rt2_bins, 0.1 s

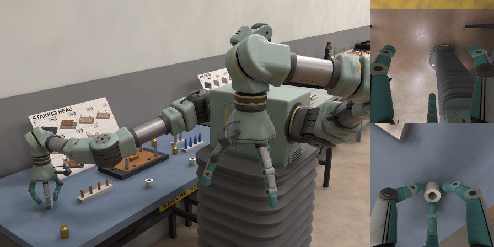R 450 -616 28, 0 0 -100, 100 5 0, 45, tips 0 -30 146, 26 16 146, -27 15 146. L 487 229 365, 0 0 -100, 51 -86 0, 142, tips 0 82 147, 71 -41 147, -71 -41 147. Base. Camera 1087 565 698, -74 -61 -30, -63 78 -2

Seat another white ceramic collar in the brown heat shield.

0 128 128 128 128 128 128 174 128 128 128 128 128 128 128 128 128 128 128 128 128 128 128 0 128 128 128 128 128 128 128 128 128 128 128 128
